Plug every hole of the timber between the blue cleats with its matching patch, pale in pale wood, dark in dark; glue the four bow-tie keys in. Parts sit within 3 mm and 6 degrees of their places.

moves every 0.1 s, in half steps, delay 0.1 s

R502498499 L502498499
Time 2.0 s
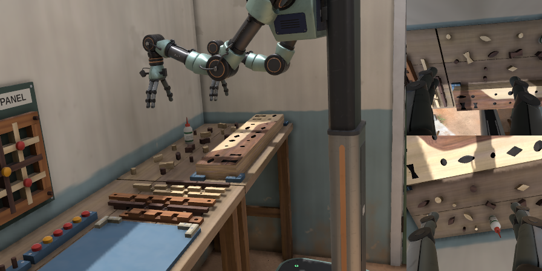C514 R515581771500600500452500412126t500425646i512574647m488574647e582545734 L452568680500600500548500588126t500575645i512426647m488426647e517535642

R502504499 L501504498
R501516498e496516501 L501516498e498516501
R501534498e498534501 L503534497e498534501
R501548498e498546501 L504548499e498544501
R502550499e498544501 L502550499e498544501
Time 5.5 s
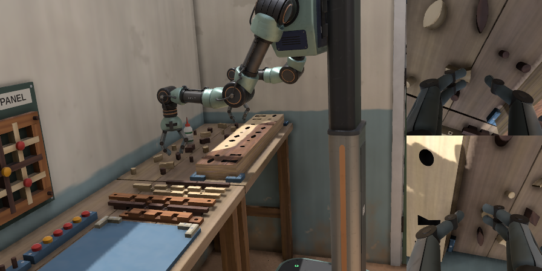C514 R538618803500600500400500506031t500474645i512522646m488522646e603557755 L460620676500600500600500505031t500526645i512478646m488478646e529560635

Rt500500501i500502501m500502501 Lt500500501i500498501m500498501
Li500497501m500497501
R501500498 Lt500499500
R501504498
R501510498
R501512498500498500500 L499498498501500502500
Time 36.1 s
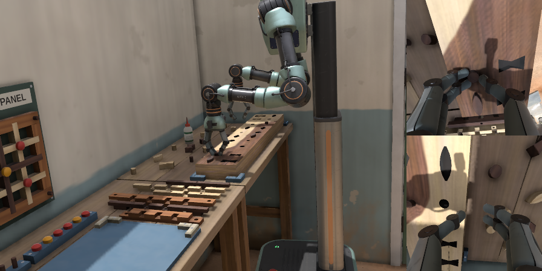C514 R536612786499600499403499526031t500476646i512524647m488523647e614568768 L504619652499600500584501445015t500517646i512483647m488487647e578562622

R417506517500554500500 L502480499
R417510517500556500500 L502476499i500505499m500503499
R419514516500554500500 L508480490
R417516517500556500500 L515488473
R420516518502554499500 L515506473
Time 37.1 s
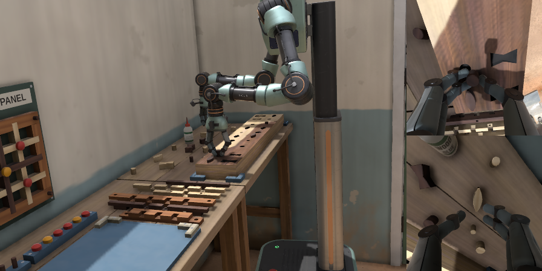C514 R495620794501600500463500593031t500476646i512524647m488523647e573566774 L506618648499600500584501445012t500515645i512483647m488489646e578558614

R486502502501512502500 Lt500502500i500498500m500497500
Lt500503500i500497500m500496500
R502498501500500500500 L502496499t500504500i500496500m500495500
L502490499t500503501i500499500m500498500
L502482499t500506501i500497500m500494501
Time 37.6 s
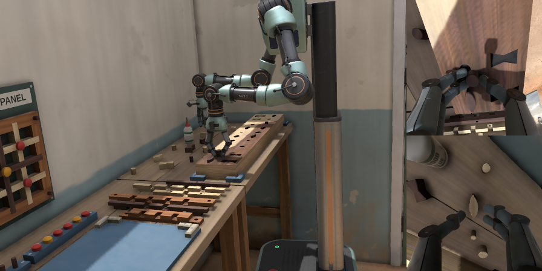C514 R492621794501600500470500595031t500476646i512524647m488523647e569565775 L506618648499600500584501445020t500518645i512479647m488484646e579558614

R502498499 L502478501t500505500i500499499m500494500
L502464501t500504500
R502498499 L501448502m500497500
L501448502
L501458502499500498500
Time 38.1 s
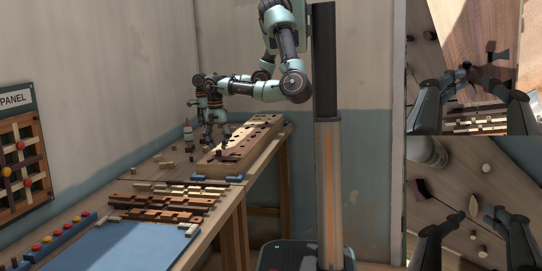C514 R492621794501600500470500595031t500476646i512524647m488523647e569565775 L506610648499600500584501445028t500523646i512478646m488478646e576556610

L501474502
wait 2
L504498501
hold
R502504499 L502504499
R504520499 L502522501
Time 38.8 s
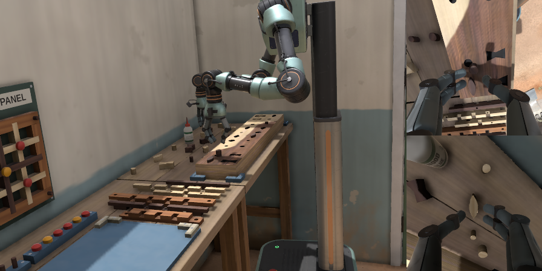C514 R492621794501600500470500595031t500476646i512524647m488523647e569565775 L506605648500600500583500445028t500523646i512478646m488478646e574554607

R504536499 L502538501
R506544500 L505542503
R504540501t500506500i500495500m500494500 L504540501t500495500i500504500m500504500
R504528501 L502530501
R502516499t500506500i500495500m500494500 L502518499t500495500m500505500
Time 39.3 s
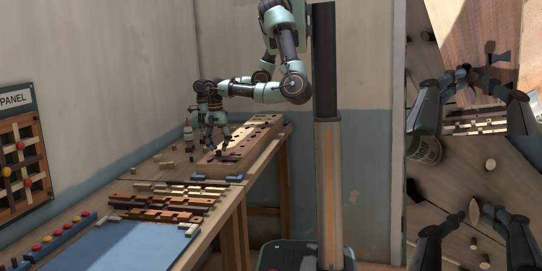C514 R492629794501600500470500595029t500476646i512523647m488523647e569565775 L506614649500600500583500445027t500522646i512478646m488479646e577558613

Rt500506500i500495500m500494500 Lt500495500i500504500m500505500
Rt500506500i500495500m500494500 Lt500495500i500504500m500504500
Rt500501500i500495500m500499500 Lt500495500i500504500m500505500
R502494501t500503498i500498499m500497498 L501496502t500500499i500499500m500505500
R509482502500494500500t500507497i500496498m500494497 L498488501501500502500t500498499i500501500m500501500
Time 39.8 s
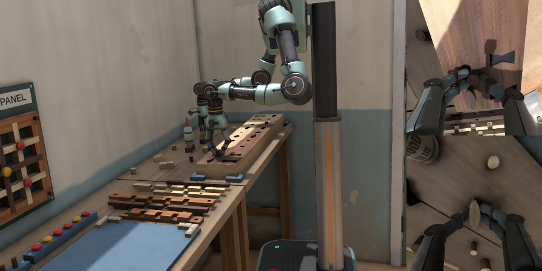C514 R492631794501600500470500595018t500483647i512518647m488517648e569565775 L506617648500600500583500445015t500516646i512483647m488485647e578558614

R520462505502480501500i500497498 L494480500504500507500t500494498i500504499m500502499
R540434510504458501500 L489474499508500512500t500495499i500503499m500501499
R560416513506440498500i500496499m500495499 L487474499510500514500m500502499
R573416515507426496500 L489480499510500512500i500503499m500503499
R580434517509420493500 L492488500507500511500
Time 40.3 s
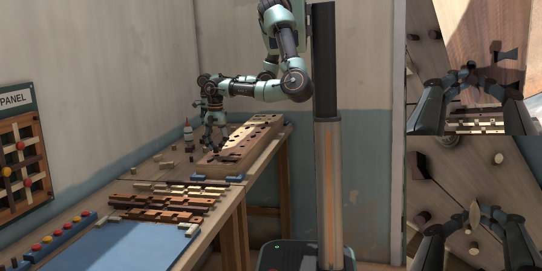C514 R499619795500600503446497584017t500483646i512518646m488516647e577567774 L504612649493600505583508445014t500515646i512482647m488485647e577554607

R582460519509416493500 L494494502
R582482519508416492500
R578496518508420492500
R569500516508428492500
R551500511506448492500
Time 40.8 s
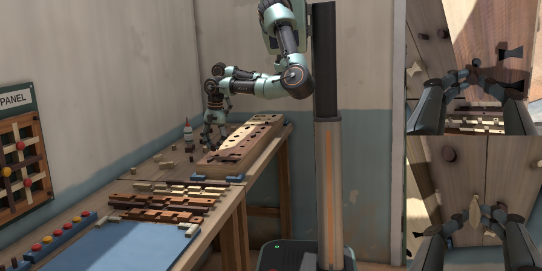C514 R519610800500599511404497527017t500483646i512518647m488517647e595570776 L502611649489599508583514446014t500515646i512482647m488485647e576551603

R531498508505468495500
R513498503501486498500
R504500501
L502498499
hold
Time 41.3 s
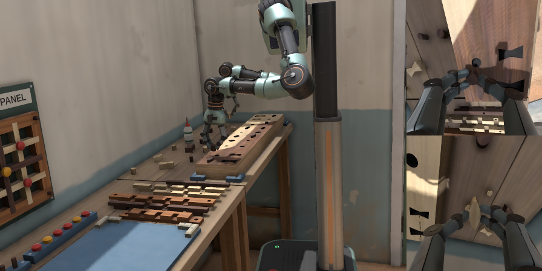C514 R526610802500599514400500500017t500483646i512518647m488517647e602570777 L502611649489599508583514446014t500515646i512482647m488485647e576551603

hold
hold
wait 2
L504498501
hold
hold
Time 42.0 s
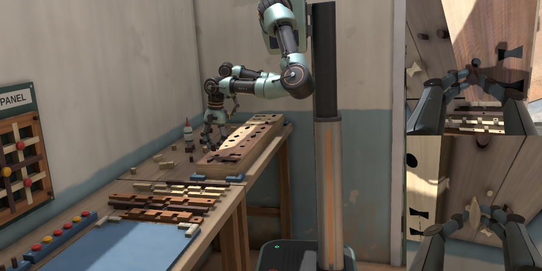C514 R526610802500599514400500501017t500483646i512518647m488517647e602570777 L502611649489599508583514446014t500515646i512482647m488485647e576550603

L512512513501500502500
L520526526503500503500
L519526524
L509516510
L502510501
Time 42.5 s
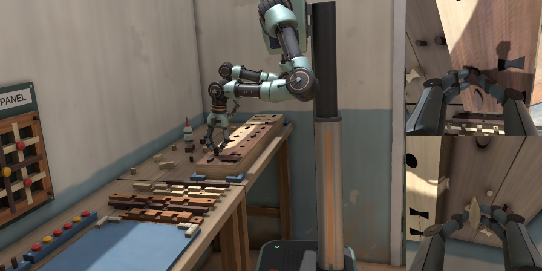C514 R526610802500599514400500501017t500483646i512518647m488517647e602570777 L505615652487599509583516446014t500515646i512482647m488485647e582554609

L502510499
L503508497
L507504496
L507500496497500497500
L504500499494500493500
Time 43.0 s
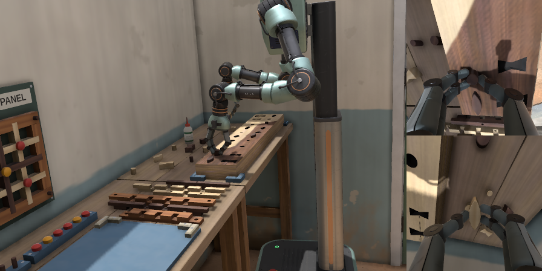C514 R526610802500599514400500501017t500483646i512518647m488517647e602570777 L505617652487599509583515446014t500515646i512482647m488485647e583555610

L501502502490500486500
L497504503488500480500
L497506505492500486500
L499506504
hold
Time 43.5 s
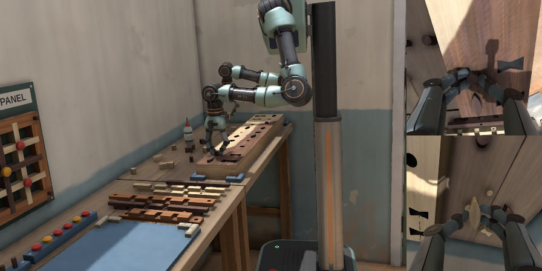C514 R526610802500599514400500501017t500483646i512518647m488517647e602570777 L505619652499600501584502445014t500514646i512482647m488485647e579561619

L502502499i500505499m500504499
Lt500496498m500504498
Li500506498m500505498
Lt500497499i500504499m500503499
L500502500t500499500i500501500m500501500
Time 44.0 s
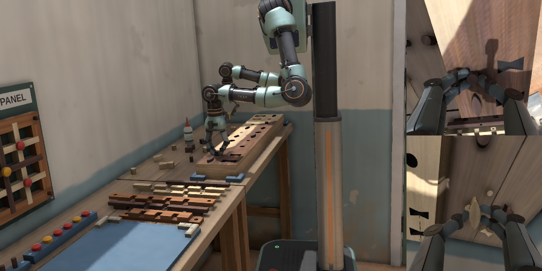C514 R526610802500599514400500501017t500483646i512518647m488517647e602570777 L505619652499600501584502445013t500515645i512482647m488486646e578562620

Lt500501500i500499500m500499500
Lt500502500i500497500m500497500
L500498500t500504500i500496500m500496500
L498486501i500496500m500496500
L495474504t500504500
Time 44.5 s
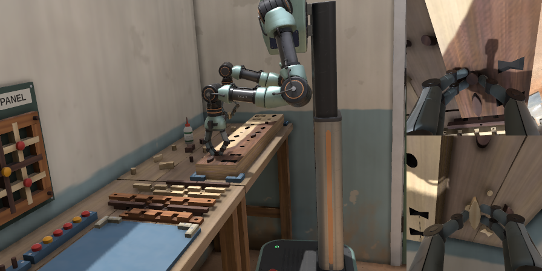C514 R526610802500599514400500501017t500483646i512518647m488517647e602570777 L505619652499600501584502445019t500517645i512479647m488483647e578562620

L483476515t500503500i500501500m500498500
L473488524i500502500
L478504518
L492512508
L502512499
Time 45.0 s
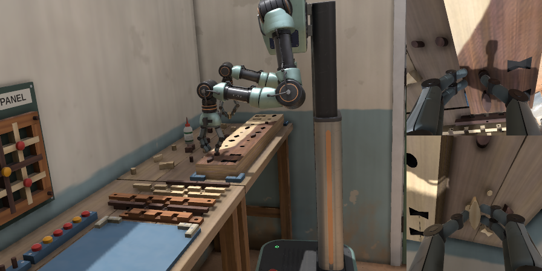C514 R526610802500599514400500501017t500483646i512518647m488517647e602570777 L500616656499600502584502445023t500520645i512480647m488480647e574564625

Lt500501501
hold
hold
L497500505500502500500t500503502
L489492513500504500500t500504502
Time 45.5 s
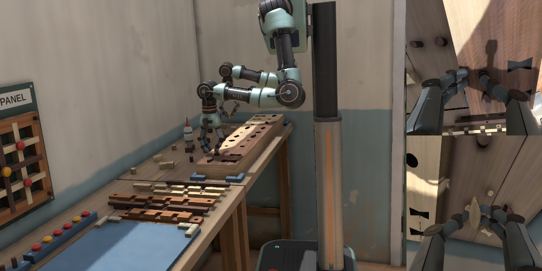C514 R527610802500599514400500501017t500483646i512518647m488517647e602570777 L500616656499600501583501445022t500519644i512480647m488480647e574565626

L473486537500508500500t500503502
L457484562500514500500t500500501i500501500m500501500
R502498501 L442492584498520501500t500498500
L430504598498524501500
L430518594498522501500t500498499i500501500
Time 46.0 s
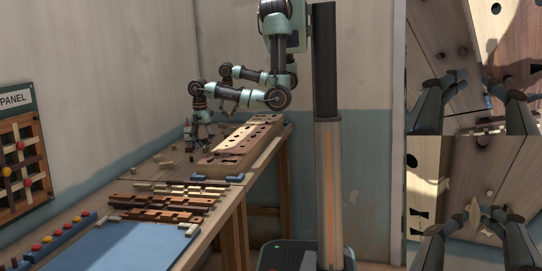C514 R526610802500599514400500501017t500483646i512518647m488517647e602570777 L489614670500600501576501435023t500521646i512481647m488481647e566570645

L437526586500520500500
L456524560500516500500
L474516534500510500500
L489508513
L497502505501502502500
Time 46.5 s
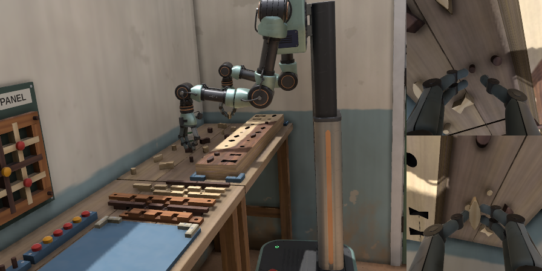C514 R526610802500599514400500501017t500483646i512518647m488517647e602570777 L477620686501600500566499425021t500520646i512481647m488481647e554568666

hold
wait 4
L501498498
hold
L501498498
hold
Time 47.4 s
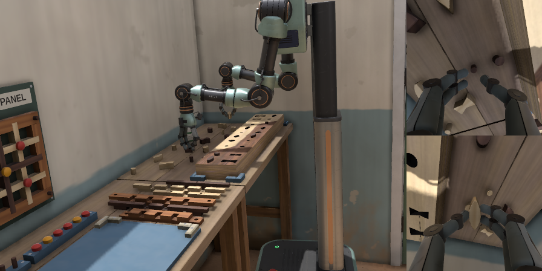C514 R526610802500599514400500501017t500483646i512518647m488517647e602570777 L476620687500600500566500425021t500520646i512481647m488481647e553568667

hold
L503518497
L503538497500498500500
L503546497
L501542498t500495500i500504500m500504500
L502532499i500505500m500505500
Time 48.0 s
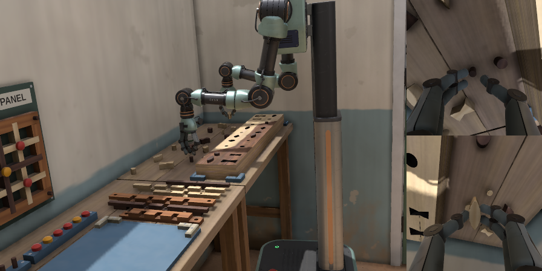C514 R526610802500599514400500501017t500483646i512518647m488517647e602570777 L477626686500600500567500426021t500520646i512481647m488481647e553568666

L502520499t500495500i500505500m500505500
Lt500495500i500505500m500505500
Lt500495500i500505500m500505500
Lt500495500i500505500m500505500
Lt500500499i500500499m500505500
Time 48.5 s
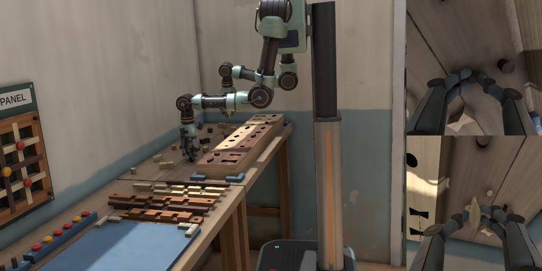C514 R526610802500599514400500501017t500483646i512518647m488517647e602570777 L477631686500600500567500426009t500513646i512487647m488487647e553568665

L507488496t500496498i500503498m500502499
L514476492501500502500t500493497i500506498m500503498
L530452481503500503500t500493498i500505499
L548434472505500503500t500495498i500504499m500502499
L568424461505500505500
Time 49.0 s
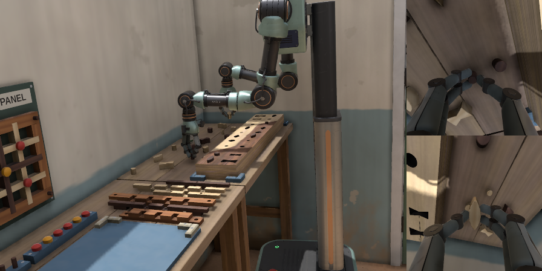C514 R526610802500599514400500501017t500483646i512518647m488517647e602570777 L479626685499600501567501426006t500511645i512488647m488489647e557569664

L581430455505500505500i500505498m500503499
L595446445505500505500t500495498i500506498
L600468441508500506500
L602486441508500506500
L591496448507500504500
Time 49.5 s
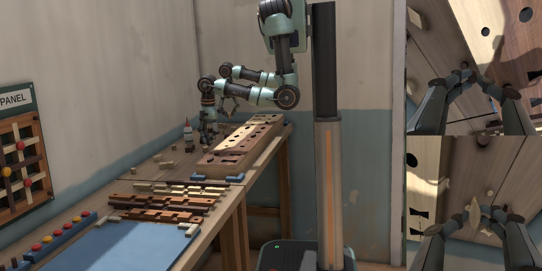C514 R526610802500599514400500501017t500483646i512518647m488517647e602570777 L500611672494600506566509426006t500511645i512488647m488489647e579569647

L568498462505500503500
L543498476
L522498490502500501500
hold
L500500500
